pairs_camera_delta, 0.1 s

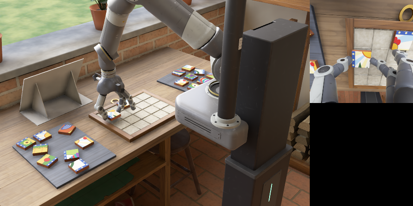R -184 38 1659, 2 87 49, 71 -36 60, 50, tips 0 -38 176, 30 95 176, 0 35 178, -30 94 176. Base. Camera 906, -2 -87 -49

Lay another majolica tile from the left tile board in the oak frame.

position x=+0 y=+3 z=+2 grip=-15 thumb thumb_x=+0 thumb_y=+9 thumb_z=-2 index index_x=+0 index_y=+0 index_z=+0 middle middle_x=+0 middle_y=-12 middle_z=-3 ring ring_x=+0 ring_y=+1 ring_z=+0 | base forward=+0 left=+0 turn_left=+0.0
